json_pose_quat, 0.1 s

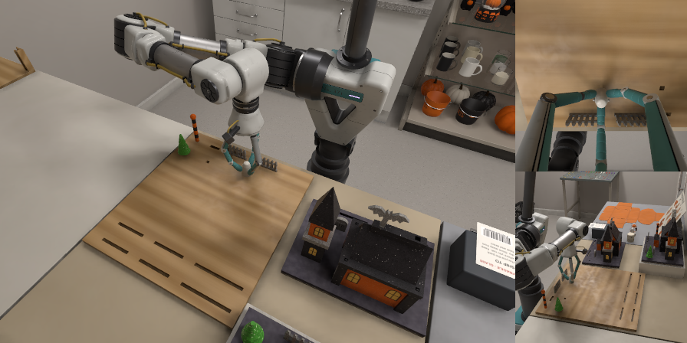R 357 -167 40, 0 0 -100, -50 -87 0, 20, tips 0 -16 199, 14 9 199, -14 8 199. Base. Camera 857 118 651, -61 -30 -74, -46 89 1
{"arm": {"position": [0.357, -0.167, 0.040], "rotation": [0.001, 0.966, -0.260, 0.002], "gripper": 0.020, "thumb": [0.000, -0.016, 0.199], "index": [0.014, 0.009, 0.199], "middle": [-0.014, 0.008, 0.199]}, "base": [0.000, 0.000, 0.000]}

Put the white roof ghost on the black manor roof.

{"arm": {"position": [0.357, -0.166, 0.063], "gripper": 0.005, "thumb": [0.000, -0.005, 0.196], "index": [0.002, 0.001, 0.194], "middle": [0.000, 0.000, 0.194]}}
